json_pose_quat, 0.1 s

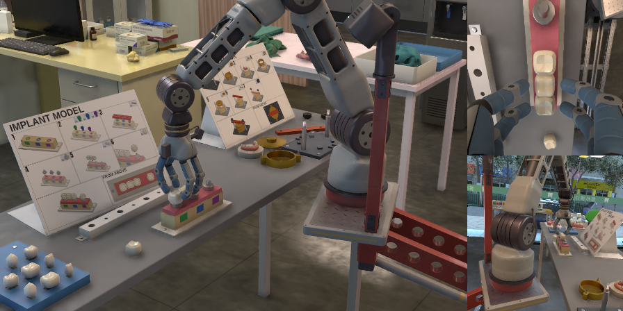R 692 306 98, 0 -4 -100, -95 33 -1, 41, tips 19 -28 146, 18 28 146, -18 28 147, -18 -29 146. Base. Camera 82 1785 826, 28 -88 -37, -95 -30 0
{"arm": {"position": [0.692, 0.306, 0.098], "rotation": [0.012, 0.580, -0.814, 0.013], "gripper": 0.041, "thumb": [0.019, -0.028, 0.146], "index": [0.018, 0.028, 0.146], "middle": [-0.018, 0.028, 0.147], "ring": [-0.018, -0.029, 0.146]}, "base": [0.000, 0.000, 0.000]}

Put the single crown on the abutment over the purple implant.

{"arm": {"position": [0.695, 0.316, 0.113], "rotation": [0.009, 0.588, -0.809, 0.011], "gripper": 0.042, "thumb": [0.018, -0.029, 0.146], "index": [0.018, 0.029, 0.146], "middle": [-0.018, 0.029, 0.147], "ring": [-0.018, -0.029, 0.147]}}
